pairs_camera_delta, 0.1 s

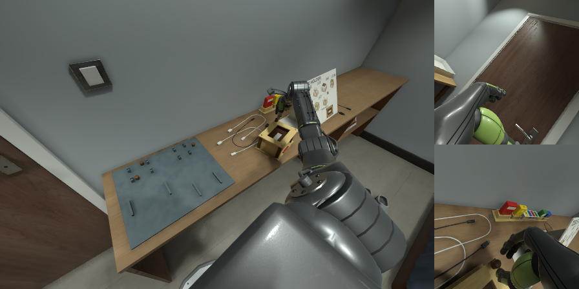R 336 -164 843, 1 70 72, 20 -70 68, 24, tips 15 27 124, 24 67 126, 7 67 125, -10 41 65, -21 39 59. L -486 303 47, -24 -69 68, 92 7 39, 96, tips 15 12 123, 21 -106 124, 4 -106 125, -13 -107 122, -28 -104 102. Base. Head -40 45. Camera 634, 0 -70 -71

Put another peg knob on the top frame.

R: position x=-28 y=+5 z=-4 rotation rx=+4.1 ry=+0.0 rz=-1.1 grip=+3 thumb thumb_x=+0 thumb_y=-2 thumb_z=+0 index index_x=+0 index_y=+0 index_z=+0 middle middle_x=+0 middle_y=+1 middle_z=+0 ring ring_x=+0 ring_y=+0 ring_z=+1 little little_x=+0 little_y=+0 little_z=+0 | L: position x=+0 y=+0 z=+0 rotation rx=+0.0 ry=+0.1 rz=-0.1 | base forward=+0 left=+0 turn_left=+0.0 | head pan=+0.1 tilt=+0.0
